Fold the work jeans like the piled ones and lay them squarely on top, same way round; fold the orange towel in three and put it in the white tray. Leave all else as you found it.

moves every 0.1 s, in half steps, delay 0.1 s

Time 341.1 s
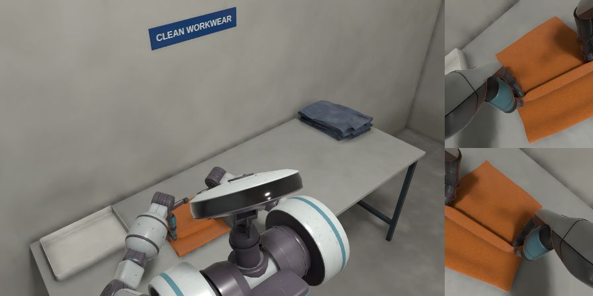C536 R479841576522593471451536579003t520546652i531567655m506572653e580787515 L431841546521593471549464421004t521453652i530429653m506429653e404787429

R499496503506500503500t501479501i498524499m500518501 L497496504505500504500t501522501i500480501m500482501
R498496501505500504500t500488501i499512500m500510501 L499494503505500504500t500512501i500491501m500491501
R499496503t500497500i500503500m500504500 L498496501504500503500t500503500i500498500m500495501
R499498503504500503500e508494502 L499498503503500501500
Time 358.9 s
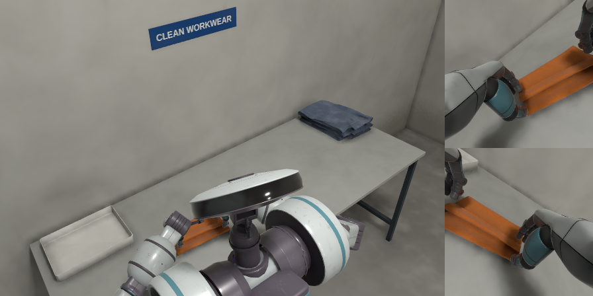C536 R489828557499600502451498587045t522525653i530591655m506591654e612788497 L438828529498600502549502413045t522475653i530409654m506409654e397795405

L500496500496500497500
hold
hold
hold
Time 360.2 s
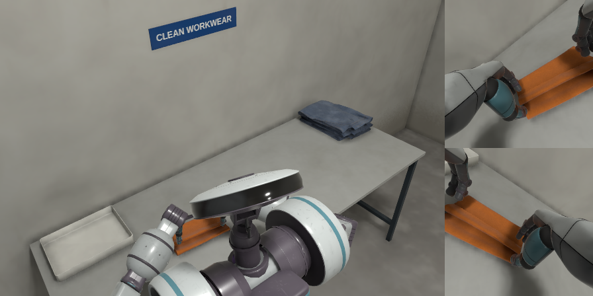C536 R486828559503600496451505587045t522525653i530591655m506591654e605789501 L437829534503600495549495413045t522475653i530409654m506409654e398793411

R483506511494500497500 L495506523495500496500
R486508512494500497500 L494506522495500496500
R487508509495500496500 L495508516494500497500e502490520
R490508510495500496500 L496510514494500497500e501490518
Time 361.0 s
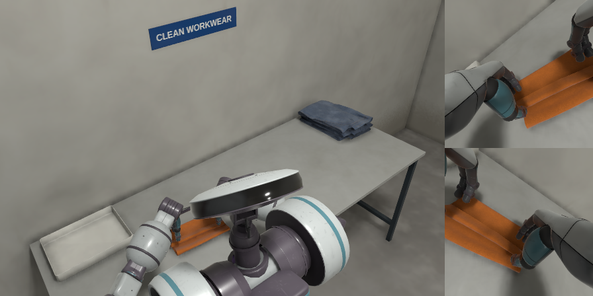C536 R481832563509599488452515586045t522525653i530591655m506591654e596791505 L435832540508599488549485414045t522475653i530409654m506409654e400791418

R496518505495500496500 L497520504495500496500
R498522505495500496500 L497524504495500496500
R497524504495500496500 L499524503496500497500
R498520501 L501518502
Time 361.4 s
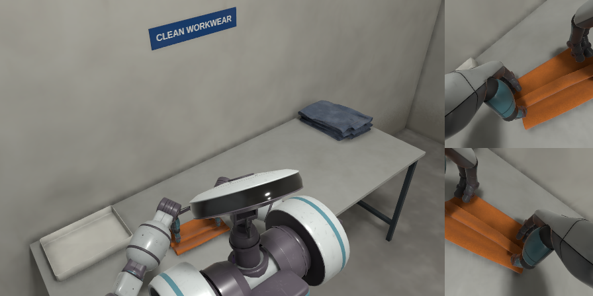C536 R481837564512598483452520585045t522525653i530591655m506591654e593791506 L434837541512598484548480415045t522475653i530409654m506409654e402792419

R501514497 L503512496499500498500
R508510489500500500500 L507506487
R511506483 L510504481
R512502480 L511504478
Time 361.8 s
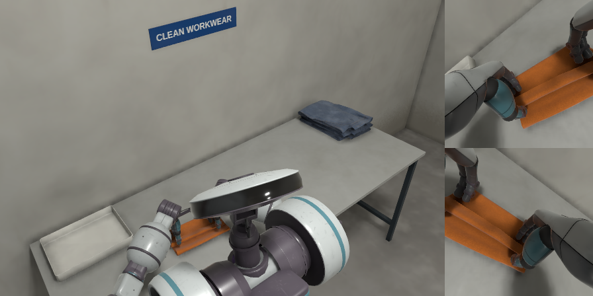C536 R482839562512598483452521585045t522525653i530591655m506591654e594792505 L436839539512598483548479415045t522475653i530409654m506409654e402793417

R512500480 L512502480
R510500481 L511500483
R510502481 L510500481
R511500483 L510498481
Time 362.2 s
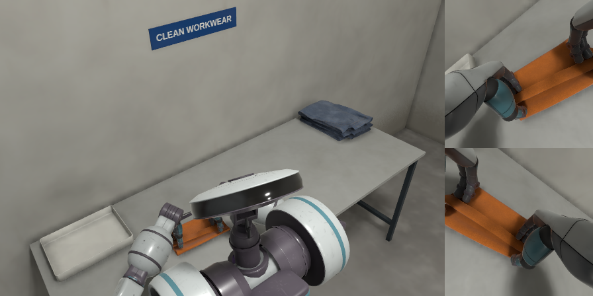C536 R484839558512598483452521585045t522525653i530591655m506591654e597792503 L438839535512598484548480415045t522475653i530409654m506409654e402795414

R513500482 L510500481
R512498480 L510500481e494500489
R511500478 L512498480
R511496478 L513496477501500502500
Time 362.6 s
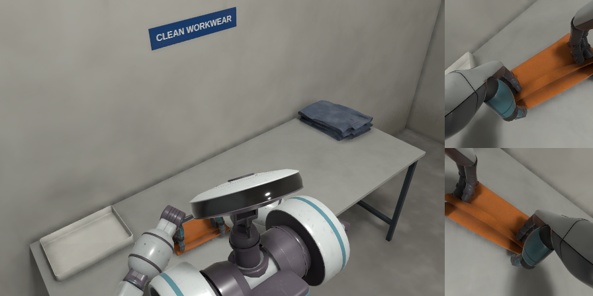C536 R486839554512598483452521585045t522525653i530591655m506591654e600792501 L440839531512598484548480415045t522475653i530409654m506409654e401795412

R514496476501500502500 L514498476
R513494477 L514496479501500502500
R511494483504500503500 L511492483504500503500
R508494489 L505494488
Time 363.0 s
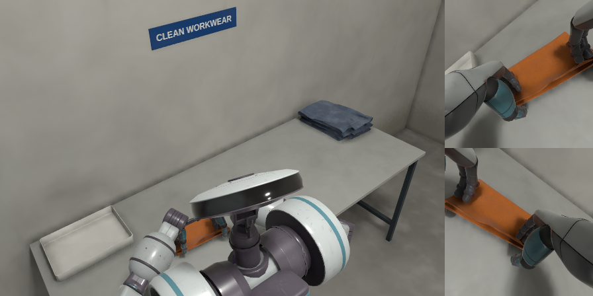C536 R489837549511598485452519586045t522525653i530591655m506591654e605792499 L443837527511598486549482414045t522475653i530409654m506409654e401797408

R505496493503500501500e513492500 L501496493502500504500
R502494499504500503500e510492501 L499494498504500503500
R501494502504500503500 L500494500504500503500
R501494502504500503500 L499494498504500503500
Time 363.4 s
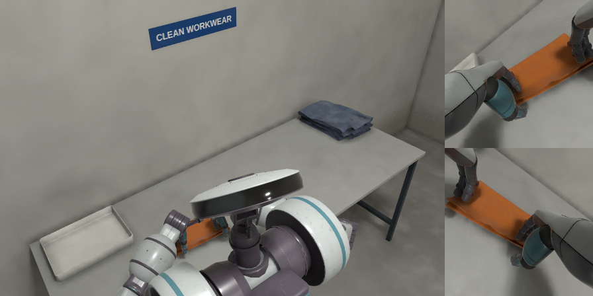C536 R490837549509599487452516586045t522525653i530591655m506591654e607790498 L443837526509599488549485414045t522475653i530409654m506409654e400797407

R501490506505500504500 L500490500505500504500
R502492508505500504500 L498492501505500504500
R500494509505500504500 L496494502505500504500
R498492513507500505500 L493492504506500503500
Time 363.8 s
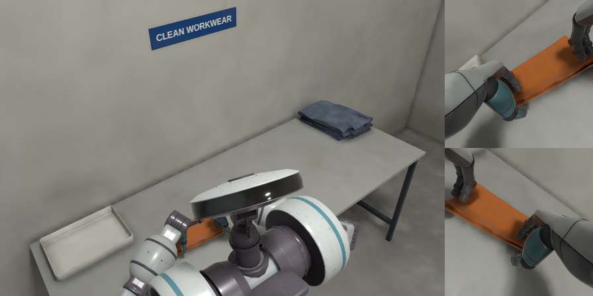C536 R490835550507599491451511587045t522525653i530591655m506591654e609790498 L442835526506599491549490414045t522475653i530409654m506409654e400797406

R497492515507500505500 L494492506507500505500
R498490517507500505500 L493492508507500505500
R496492518506500506500 L491492509506500503500
R496492518505500504500 L490492510505500504500
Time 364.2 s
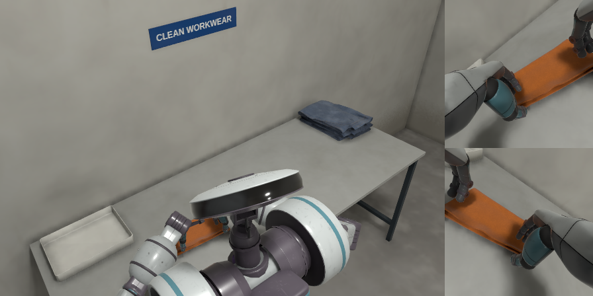C536 R489833554503600495451505587045t522525653i530591655m506591654e610789498 L441833528503600496549495413045t522475653i530409654m506409654e399796406

R495494516506500503500 L491494509505500504500
R495494516 L493496508505500504500
R496496514504500503500 L494498506504500503500
L496496505
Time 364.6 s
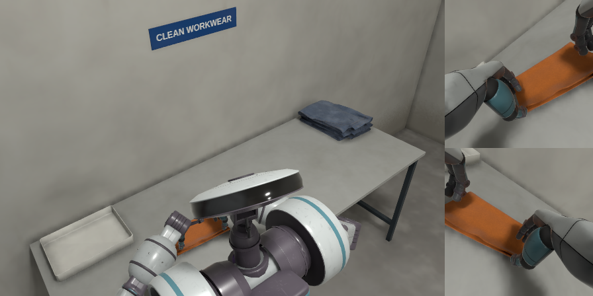C536 R488832557501600499451502587045t522525653i530591655m506591654e609789498 L439832530500600499549499413045t522475653i530409654m506409654e399796406

R498500505501500502500 L497498504503500501500
hold
hold
hold
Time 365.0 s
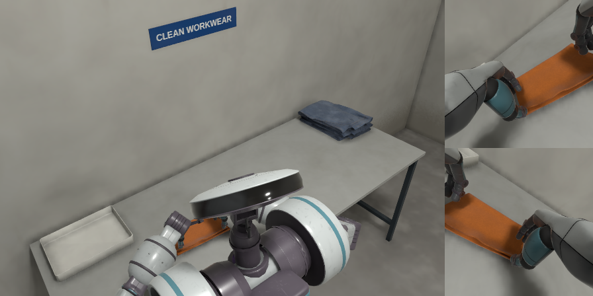C536 R488832558500600499451501587045t522525653i530591655m506591654e609789498 L439832530500600500549500413045t522475653i530409654m506409654e398796406

R502500499503500501500 L502500499
R501500497504500503500 L502500499501500502500
R503500496506500503500 L504502495505500504500
R504502495506500503500 L503502494509500504500e495502487
R505506493509500504500 L505506493510500506500
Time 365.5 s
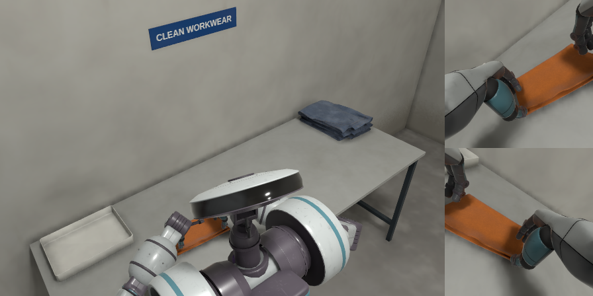C536 R488832558499600502451497587045t522525653i530591655m506591654e611790496 L439832530498600503549503413045t522475653i530409654m506409654e398797404

R505508493510500506500 L503506494510500506500
R505510493510500506500 L506510494510500506500
R506512494510500506500 L503512494510500506500
R503514496510500506500 L503514494510500506500
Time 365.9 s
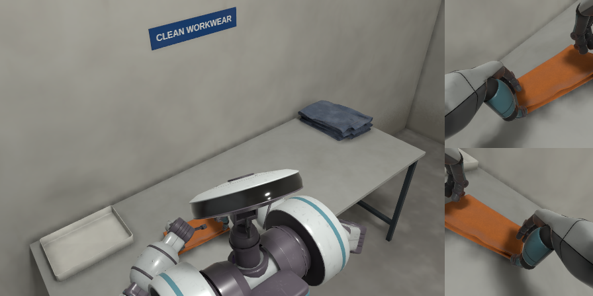C536 R489833557495599509451489586045t522525653i530591655m506591654e615791492 L440833529494599510549512414045t522475653i530409654m506409654e398798400

R503516496510500506500 L503516496510500506500
R501518497510500506500 L501518497509498504500
R501522497510500506500 L502522499509500504500
R501526497507500505500 L502526499509500504500
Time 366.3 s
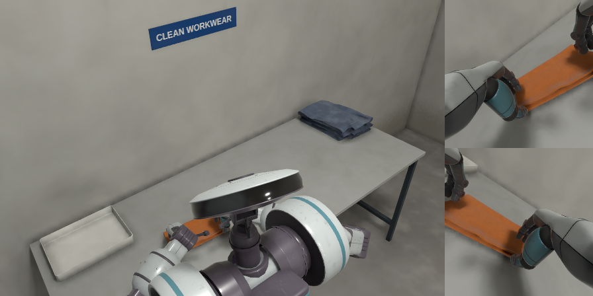C536 R489837556491598516451481585045t522525653i530591655m506591654e617793487 L440837528491598516549519415045t522475653i530409654m506409654e400801397

R502526499506500503500 L502526499506500503500
R500520500e503506489 L499520498504500503500
R500514500504502503500e503502494 L500514500504500503500
Re503502496 L500508500
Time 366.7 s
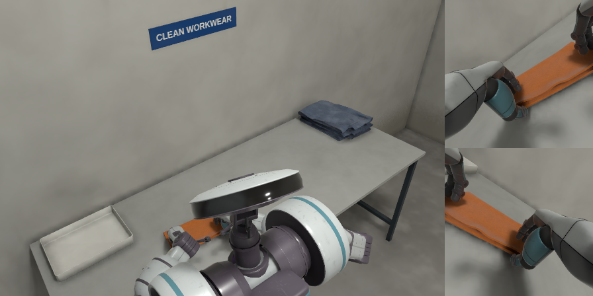C536 R489841556489597520452477585045t522525653i530591655m506591654e618794484 L440841528488597521548524415045t522475653i530409654m506409654e401802394

R502504499500500500500
R500500500
hold
hold
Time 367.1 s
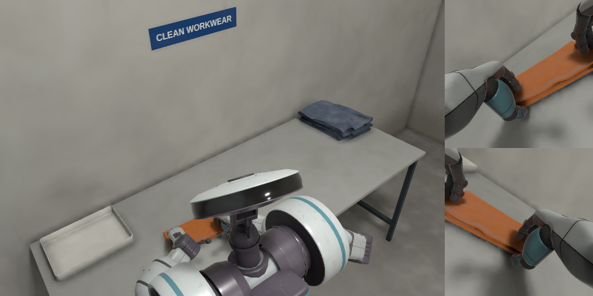C536 R489842556488597521452476585045t522525653i530591655m506591654e618795484 L440842528488597521548525416045t522475653i530409654m506409654e401803394

R500504500 L500504500
R500504500 L498504501
R498506501 L498506501
R498506501 L499504503
